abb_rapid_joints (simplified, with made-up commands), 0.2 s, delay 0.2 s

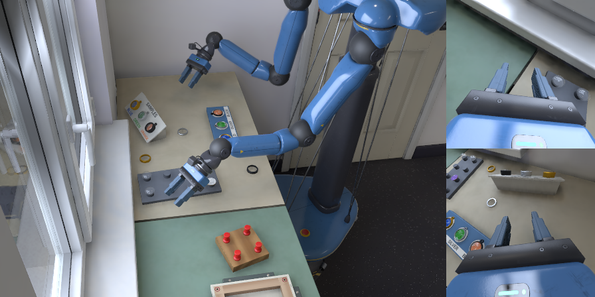R joints 41 -1 118 47 -89 126, 493 -355 119, 72 34 -60, 42 -91 0, 45. L joints -2 25 75 -16 -46 -161, 769 235 91, 82 17 -55, 20 -98 0, 50. Torso joints 641. Base. Camera 1112 1255 1238, -34 -67 -65, -91 42 4
T_ROB_R: MoveAbsJ [40.5,-0.9,118.0,46.7,-88.8,125.9], v10, fine, tool0;
T_ROB_R: g_MoveTo 45.0;
T_ROB_L: MoveAbsJ [-2.0,25.2,75.4,-16.0,-45.6,-160.9], v10, fine, tool0;
T_ROB_L: g_MoveTo 50.0;
Set_torso [640.6];
Set_base [0.0,0.0,0.0];

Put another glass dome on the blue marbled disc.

T_ROB_R: MoveAbsJ [40.5,-0.9,118.0,46.8,-88.8,125.8], v10, fine, tool0;
T_ROB_L: MoveAbsJ [-8.2,29.8,65.9,-14.3,-39.2,-163.0], v300, fine, tool0;
